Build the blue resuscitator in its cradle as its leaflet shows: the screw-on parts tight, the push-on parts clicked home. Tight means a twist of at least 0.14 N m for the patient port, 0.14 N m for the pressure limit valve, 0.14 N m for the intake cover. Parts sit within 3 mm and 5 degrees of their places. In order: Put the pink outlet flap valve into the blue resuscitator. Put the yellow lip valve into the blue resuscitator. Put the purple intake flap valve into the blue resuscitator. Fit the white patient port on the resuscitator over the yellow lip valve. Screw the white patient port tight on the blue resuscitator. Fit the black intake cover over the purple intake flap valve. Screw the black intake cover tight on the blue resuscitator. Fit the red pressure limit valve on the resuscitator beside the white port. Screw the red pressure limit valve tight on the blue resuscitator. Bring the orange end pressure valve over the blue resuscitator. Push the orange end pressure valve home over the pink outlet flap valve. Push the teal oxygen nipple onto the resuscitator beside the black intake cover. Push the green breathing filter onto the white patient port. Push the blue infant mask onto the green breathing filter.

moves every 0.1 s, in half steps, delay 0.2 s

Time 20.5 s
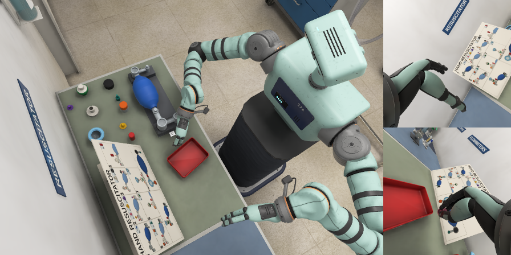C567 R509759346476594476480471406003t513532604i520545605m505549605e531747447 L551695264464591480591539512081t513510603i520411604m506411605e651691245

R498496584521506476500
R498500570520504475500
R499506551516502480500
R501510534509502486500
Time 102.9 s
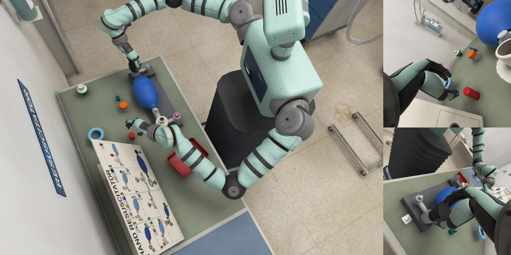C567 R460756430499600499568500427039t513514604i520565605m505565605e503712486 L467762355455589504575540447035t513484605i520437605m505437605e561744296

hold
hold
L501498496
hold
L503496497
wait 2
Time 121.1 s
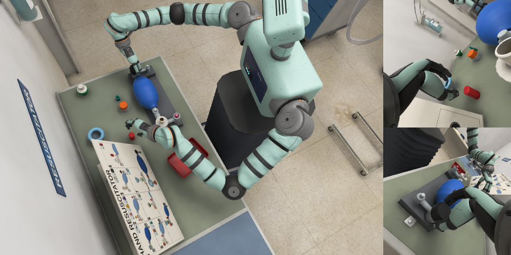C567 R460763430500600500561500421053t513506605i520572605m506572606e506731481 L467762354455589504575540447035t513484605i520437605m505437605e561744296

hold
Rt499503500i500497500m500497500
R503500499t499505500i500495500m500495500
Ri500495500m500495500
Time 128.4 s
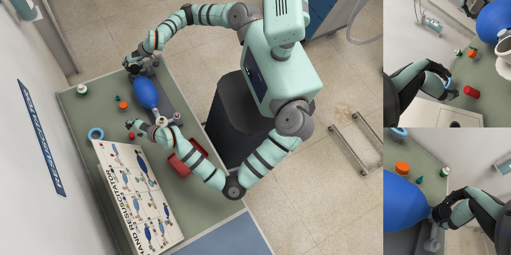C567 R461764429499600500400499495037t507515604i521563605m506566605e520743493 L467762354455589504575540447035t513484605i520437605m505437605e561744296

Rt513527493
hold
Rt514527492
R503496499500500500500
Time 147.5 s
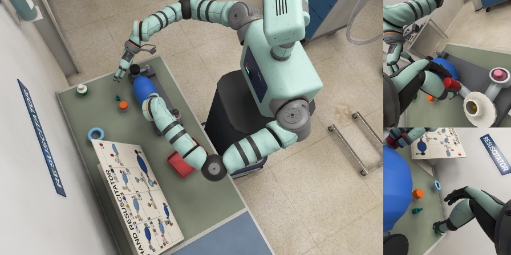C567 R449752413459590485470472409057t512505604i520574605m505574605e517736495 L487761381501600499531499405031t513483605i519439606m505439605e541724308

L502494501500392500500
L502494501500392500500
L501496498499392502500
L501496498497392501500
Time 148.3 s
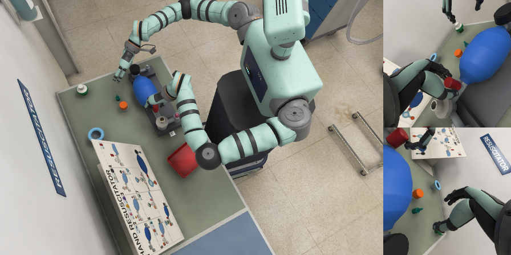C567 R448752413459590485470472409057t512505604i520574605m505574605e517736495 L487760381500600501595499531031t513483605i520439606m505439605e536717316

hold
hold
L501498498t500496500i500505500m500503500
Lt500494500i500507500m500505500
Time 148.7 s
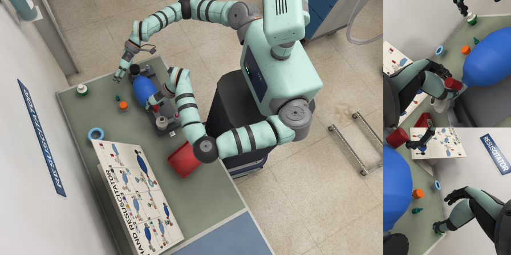C567 R449752413459590486470472409057t512505604i520574605m505574605e517736495 L487760381501600500590499544031t513483605i520439606m505439605e534715321

Lt500494500m500505500
Lt500494500i500507500m500505500
Lt500500499i500502500m500505500
L503496499500504500500m500505500
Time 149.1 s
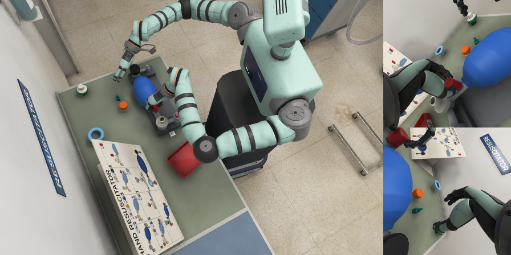C567 R448752413459590485470472409057t512505604i520574605m505574605e517736495 L486760381501600500590499544022t513478605i520444606m505443605e533715321

L503498499500532500500t500494498i499506498m500502499
L503498499500564500500t501486497i498509497m500504498
L504498499500588500500t501483496i498510497m500505497
L504498499502602501500t501483495i498510497m500506497
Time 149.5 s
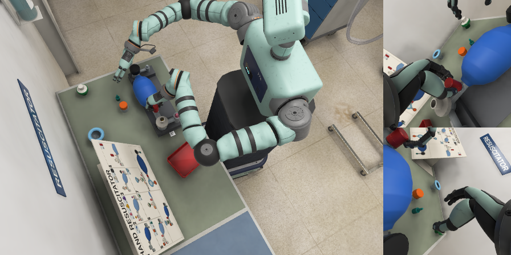C567 R448752413459590485470472409057t512505604i520574605m505574605e517736495 L486761381501600500596499528019t513478604i521446606m505446606e534716318

L503498499502608501500t502482495i498512497m500507497
L503498499500610500500t502481494i498513496m500508497
L503496499500610500500
L503498499501608498500
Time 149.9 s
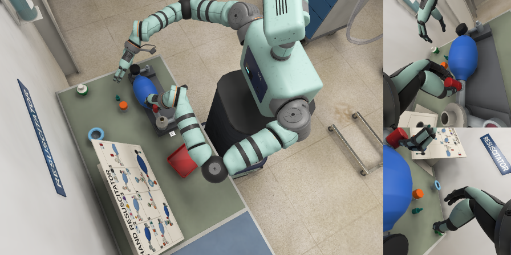C567 R449752413459590485470472409057t512505604i520574605m505574605e517736495 L486761381501600499588499453018t512476604i520446606m505446605e541721306

L503498499501608498500
L503496499502608501500
L504496499502608501500
L504496501500608500500
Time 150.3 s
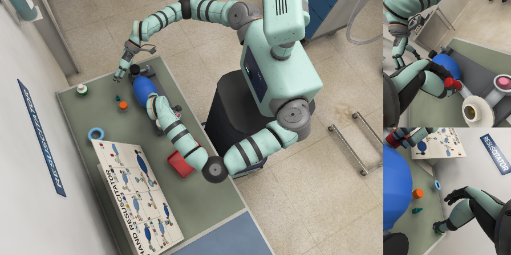C567 R448752413459590486470472409057t512505604i520574605m505574605e517736495 L486761381501600498526498403017t512476604i520446606m505446605e541721306

L504496501500598500500
L504496499500580500500
L504496499499546502500
hold
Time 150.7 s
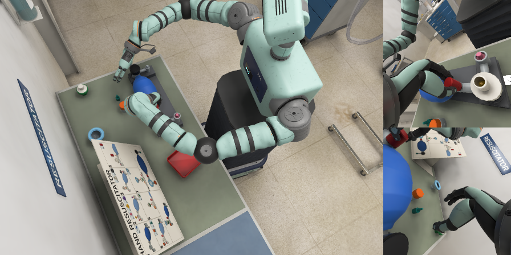C567 R448752413459590486470472409057t512505604i520574605m505574605e517736495 L486761381500600500452500412017t512476604i520446606m505446605e534719321

Lt502484495i498511496m499507497
L505496498500500500500t502486496i498510497m500505498
hold
Lm500506498
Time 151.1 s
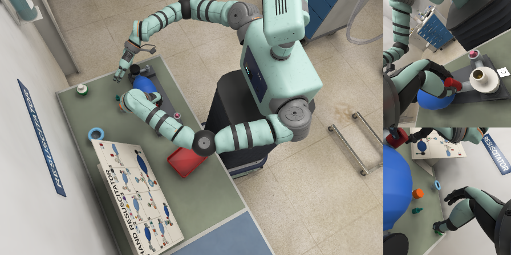C567 R449752413459590486470472409057t512505604i520574605m505574605e517736495 L486761381500600499441499419017t512476604i520446606m505446605e532718327

Lt502488497i499508498m500505498
L504496499500502500500t500496499i500503499m500502499
L504496499500504500500t500501500i500499500m500499500
Lt500501500m500498500
L503496497500496500500t500501500i499498500m500498500
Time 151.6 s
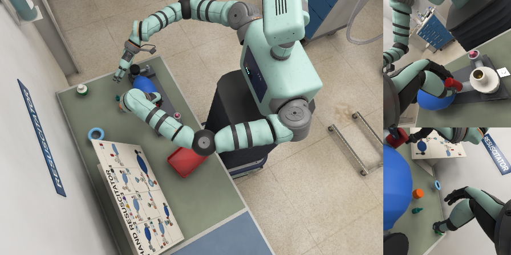C567 R448752413459590485470472409057t512505604i520574605m505574605e517736495 L486761381500600499440500420019t512477605i521446606m505446605e532718328

L503496497500470500500t500502500i500497500m500497500
L503498499499440502500t500505500i500493500m500494500
L503498497499414502500i500494499m500496500
L503496497502400501500t501503500i500497499
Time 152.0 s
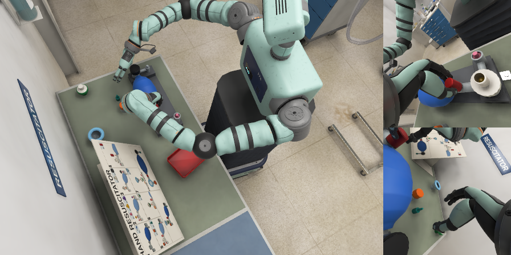C567 R448752413459590485470472409057t512505604i520574605m505574605e517736495 L486761381500600499453499412024t512480605i520443606m505443605e533718325

L503496497502394501500t501501500
L504496499502392501500e529498442
L504496499501392503500
L504496499501392503500t500499500
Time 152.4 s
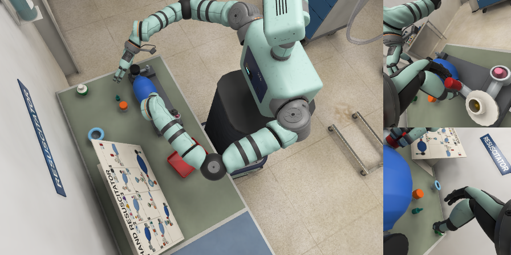C567 R449752413459590485470472409057t512505604i520574605m505574605e517736495 L486761380500600498527498404031t513483605i520439605m505440605e540721308

L502496501502392501500
L500496500502392501500e482496527
L500496500501390503500
L501498498499392502500
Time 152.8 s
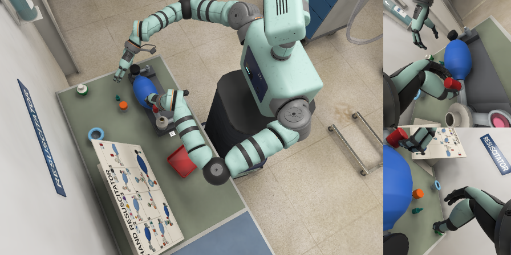C567 R449752413459590485470472409057t512505604i520574605m505574605e517736495 L487760381501600499589499454030t513482605i520439605m505440605e542717303

L501494498499406502500
L503494499499426502500
L503496499497456501500
hold
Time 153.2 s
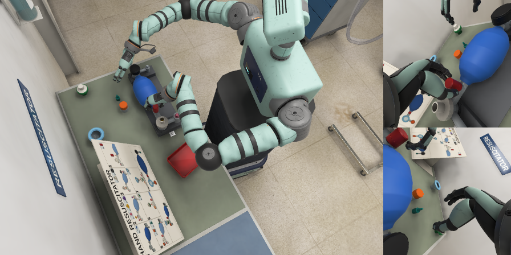C567 R448752413459590485470472409057t512505604i520574605m505574605e517737495 L486760381500600500597500526030t513482605i520439605m505440605e536715314

hold
hold
L503500499t500497500i500502500m500503500
Lt500494500i500504500m500505500
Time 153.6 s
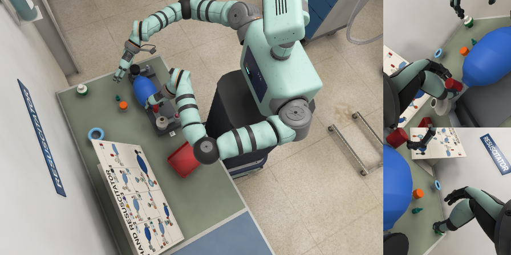C567 R449752413459590486470472409057t512505604i520574605m505574605e517737495 L486760381500600499593501538030t513482605i520439605m505440605e534713319

L504500501
Lt500495500i500504500m500505500
Lt500501500i500504500m500505500
L503496499500504500500t500501500i500504500m501500500
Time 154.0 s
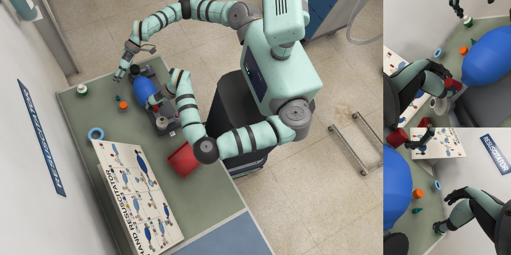C567 R449752413459590485470472409057t512505604i520574605m505574605e517737495 L486761381500600499593501538022t513478605i520442605m505444605e533714319

L503496499500530500500i500505500
L503498499500558500500t500495499i499501500m500503499
L503498497503582499500t501488497i499504499m499507498
L505498498503600499500t501481495i498506498m499510497
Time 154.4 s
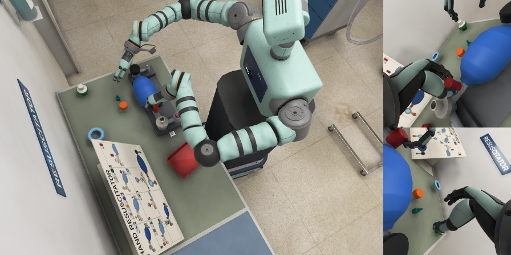C567 R448752413459590485470472409057t512505604i520574605m505574605e517737495 L486761381500600499599500516021t513479605i521445606m506444605e536716315

L503496497502608501500t501480494i499509497m499510496
L503496499502610501500i499510497m500511496
L503496499502610501500
L503496499502608501500t500482494
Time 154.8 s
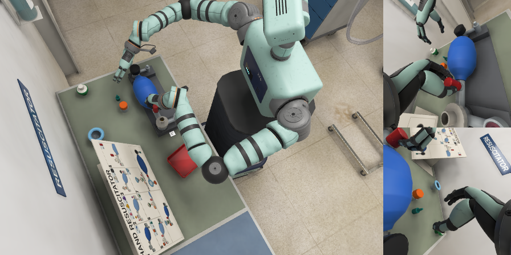C567 R449752413459590485470472409057t512505604i520574605m505574605e517737495 L486761381500600499587499450017t514475604i520445605m505445605e541719305

L503496499502608501500
L503496499502608501500
L503496499502610501500
L504496501500608500500
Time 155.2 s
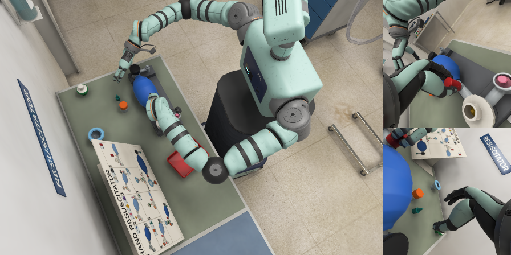C567 R448752413459590486470472409057t512505604i520574605m505574605e517737496 L486761381500600500523500403017t513475605i521446605m506445605e541720305

L504496501500592500500
L504496501500574500500
L504496499500542500500
L505496498499514502500
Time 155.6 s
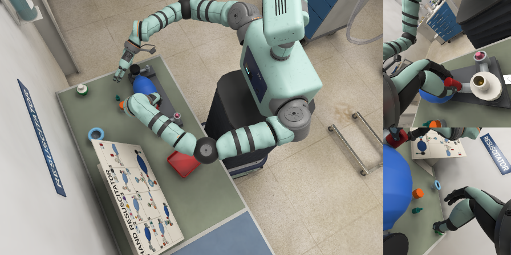C567 R448752413459590486470472409057t512505604i520574605m505574605e517737495 L486761381501600501451502413017t513476605i521446605m506446606e534719321

hold
Lt499487496i498506498m499507497
hold
hold
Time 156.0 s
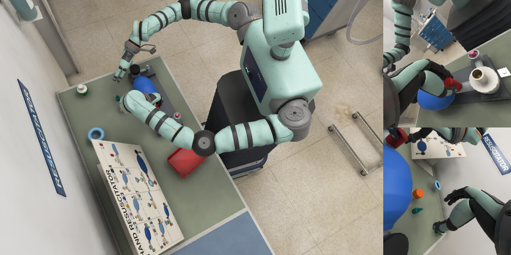C567 R449752413459590486470472409057t512505604i520574605m505574605e517737495 L486761381500600501441501419017t513476605i521446605m506446606e532717327

L504496499i499506498
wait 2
L504494499500502500500t500493498i500503499m500504498
L504494499500504500500t500501500i499500500m500501500
L504496499i500499500m500499500
L504496499500496500500t500501500i500498500m500498500
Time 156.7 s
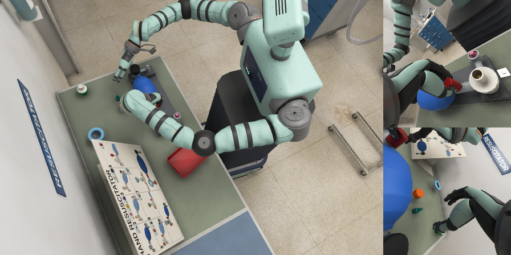C567 R448752413459590485470472409057t512505604i520574605m505574605e517737495 L486761381501600501440501420019t513477605i520446605m505446605e532717327

L503496497500466500500t500501500i500497500m500497500
L503496497500434500500t500502500i500497500m500497500
L503496497500410500500t500504500i500496500m500495500
L503496497500398500500
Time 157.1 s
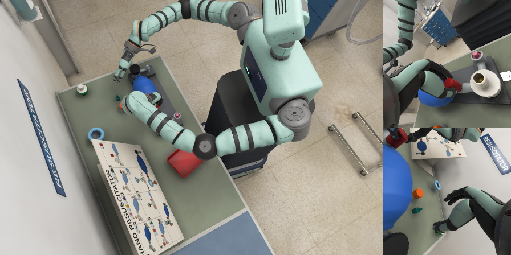C567 R448752413459590485470472409057t512505604i520574605m505574605e517737495 L486761381501600500455501411023t513479605i520443605m505443606e533718324

L504496499500394500500t500502500
L504496499499392502500i500499500m501499500
L503496499499392502500i500499500
L502496501502392501500e502480488
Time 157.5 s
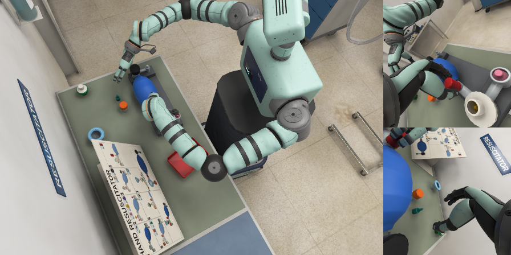C567 R449752413459590485470472409057t512505604i520574605m505574605e517737495 L486761381500600499530499405030t513482605i520440605m505439606e540720307

L502496501502392501500
L502496501500390500500
L500496500500390500500
L501494498499392502500
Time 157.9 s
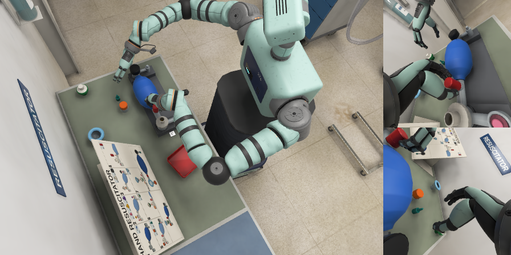C567 R449752413459590485470472409057t512505604i520574605m505574605e517737495 L487761381501600499590499457031t513482605i520439605m506439606e541714303

L503496499497402501500
L501496498497418501500
L501494498497452501500
hold
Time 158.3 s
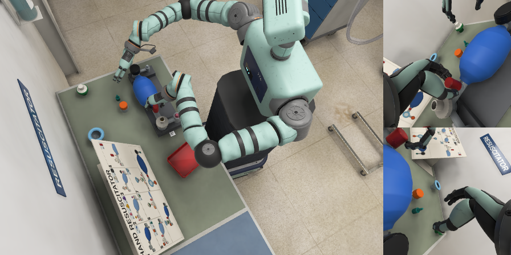C567 R448752413459590485470472409057t512505604i520574605m505574605e517737495 L487760381501600501595499531031t513482605i520439605m506439606e534710315

hold
L503498497500500500500
L503498499t500496500i500502500m500503500
L502500501t500494500i500505500m500506500
